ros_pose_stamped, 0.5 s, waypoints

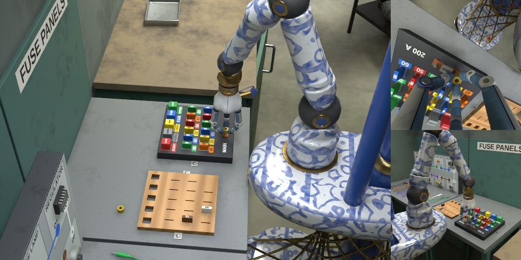R 321 -105 67, 0 1 -100, -12 99 1, 14, tips 0 -13 147, 13 8 147, -14 9 146. Base. Camera 181 1155 1212, 14 -72 -68, -98 -20 1
pose: {position: {x: 0.3211, y: -0.1050, z: 0.0670}, orientation: {x: 0.059, y: -0.998, z: -0.003, w: 0.001}}
gripper: {position: 0.0136}
thumb: {thumb_x: 0.0000, thumb_y: -0.0127, thumb_z: 0.1466}
index: {index_x: 0.0134, index_y: 0.0077, index_z: 0.1467}
middle: {middle_x: -0.0137, middle_y: 0.0086, middle_z: 0.1460}
base: {forward: 0.0000, left: 0.0000, turn_left: 0.000}

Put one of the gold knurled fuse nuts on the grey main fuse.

pose: {position: {x: 0.3211, y: -0.1051, z: 0.0577}, orientation: {x: 0.058, y: -0.998, z: -0.003, w: 0.001}}
gripper: {position: 0.0000}
thumb: {thumb_x: 0.0000, thumb_y: -0.0087, thumb_z: 0.1446}
index: {index_x: 0.0074, index_y: 0.0042, index_z: 0.1437}
middle: {middle_x: -0.0082, middle_y: 0.0055, middle_z: 0.1435}
